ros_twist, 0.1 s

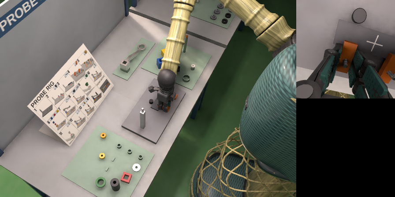R 551 -52 43, -1 0 -100, -20 -98 0, 24. Base. Camera 401 727 1281, 16 -53 -83, -95 -31 1

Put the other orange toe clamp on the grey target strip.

twist: {linear: {x: 0.000, y: 0.003, z: -0.001}, angular: {x: 0.00, y: 0.00, z: 0.00}}
gripper: {position: 0.037}
cmd_vel: {linear: {x: 0.000, y: 0.000}, angular: {z: 0.00}}
